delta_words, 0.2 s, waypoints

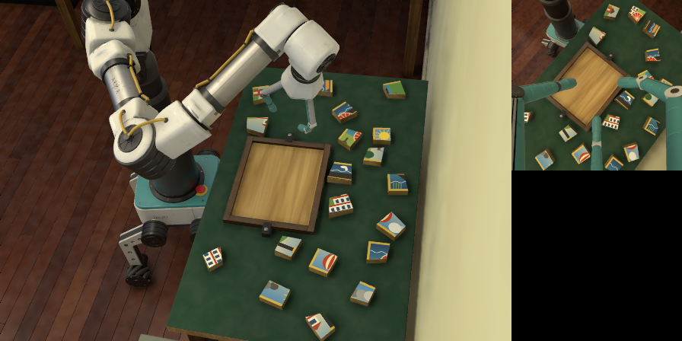R -24 1049 990, -17 92 36, 98 19 -3, 71, tips 0 -41 199, 36 21 199, -37 21 199. Base. Camera 1354, -8 78 62, 99 10 0

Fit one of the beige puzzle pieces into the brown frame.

R right 12 down 61 near 55 tipnear 5 ccw 1 tipright 3 close 15t500502500i498499500m503498500 B500500500
